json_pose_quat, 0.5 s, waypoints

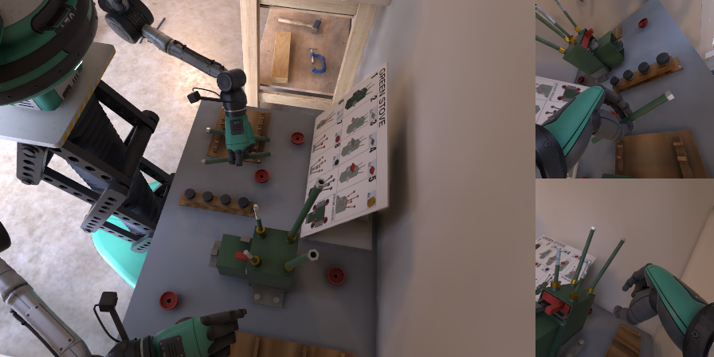R 444 -367 230, 59 49 -64, 68 14 72, 20, tips 15 23 124, 15 71 125, 7 43 74, -10 40 66, -21 39 60. L 345 71 59, 0 1 -100, -32 95 1, 9, tips 15 -35 124, 24 -59 125, 7 -59 125, -10 -42 56, -22 -42 51. Base. Camera 511 -445 883, -7 49 -87, 99 17 2
{"right": {"position": [0.444, -0.367, 0.230], "rotation": [0.112, 0.513, 0.747, 0.408], "gripper": 0.020, "thumb": [0.015, 0.023, 0.124], "index": [0.015, 0.071, 0.125], "middle": [0.007, 0.043, 0.074], "ring": [-0.010, 0.040, 0.066], "little": [-0.021, 0.039, 0.060]}, "left": {"position": [0.345, 0.071, 0.059], "rotation": [0.000, 0.162, -0.987, -0.004], "gripper": 0.009, "thumb": [0.015, -0.035, 0.124], "index": [0.024, -0.059, 0.125], "middle": [0.007, -0.059, 0.125], "ring": [-0.010, -0.042, 0.056], "little": [-0.022, -0.042, 0.051]}, "base": [0.000, 0.000, 0.000]}

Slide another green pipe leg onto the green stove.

{"right": {"middle": [0.006, 0.044, 0.074]}, "left": {"position": [0.333, 0.171, 0.064], "rotation": [0.001, 0.056, -0.998, -0.004], "gripper": 0.000, "thumb": [0.017, -0.048, 0.120], "index": [0.023, -0.053, 0.123], "middle": [0.006, -0.053, 0.122], "little": [-0.021, -0.041, 0.052]}}
